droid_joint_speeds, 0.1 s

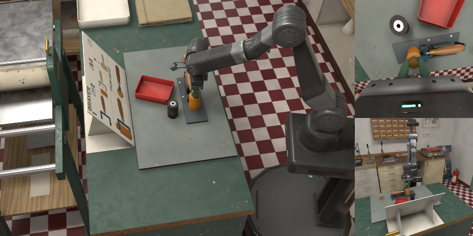R joints 4 38 82 0 60 165, 568 -104 122, 0 0 -100, 18 -98 0, 26. Torso joints 478. Base. Camera 534 1076 1492, 5 -60 -80, -99 -10 1

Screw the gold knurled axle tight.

[0.00, 0.00, 0.00, 0.00, 0.00, 0.09, 0.65, 0.000, 0.000, 0.000, 0.00]
